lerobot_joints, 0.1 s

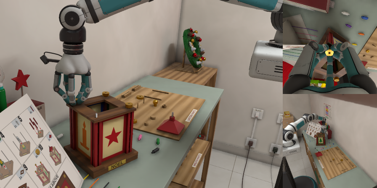R joints -35 70 44 0 66 168, 658 428 204, 0 0 -100, -68 -73 0, 18, tips 0 -18 145, 16 -5 145, 9 13 145, -10 14 146, -18 -6 145. Torso joints 830. Base. Camera 155 1086 526, 36 -87 -34, -91 -40 6
{"j1.pos": -35.4, "j2.pos": 69.7, "j3.pos": 43.6, "j4.pos": 0.3, "j5.pos": 66.4, "j6.pos": 168.5, "grip.pos": 12, "thumb_x.pos": 0.0, "thumb_y.pos": -18.1, "thumb_z.pos": 145.2, "index_x.pos": 16.2, "index_y.pos": -5.1, "index_z.pos": 144.9, "middle_x.pos": 9.5, "middle_y.pos": 13.2, "middle_z.pos": 145.2, "ring_x.pos": -10.1, "ring_y.pos": 14.0, "ring_z.pos": 145.7, "little_x.pos": -17.6, "little_y.pos": -5.9, "little_z.pos": 145.5, "t1.pos": 830.0, "forward.pos": 0.0, "left.pos": 0.0, "turn_left.pos": 0.0}

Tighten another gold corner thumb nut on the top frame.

{"j1.pos": -35.5, "j2.pos": 70.0, "j3.pos": 43.0, "j4.pos": 0.3, "j5.pos": 66.8, "j6.pos": 168.6, "grip.pos": 2, "thumb_x.pos": 0.0, "thumb_y.pos": -11.1, "thumb_z.pos": 141.7, "index_x.pos": 7.8, "index_y.pos": -3.3, "index_z.pos": 140.5, "middle_x.pos": 2.6, "middle_y.pos": 5.2, "middle_z.pos": 139.2, "ring_x.pos": -4.9, "ring_y.pos": 3.1, "ring_z.pos": 139.6, "little_x.pos": -8.0, "little_y.pos": -1.3, "little_z.pos": 140.3, "t1.pos": 830.1, "forward.pos": 0.1, "left.pos": -0.1, "turn_left.pos": 0.0}
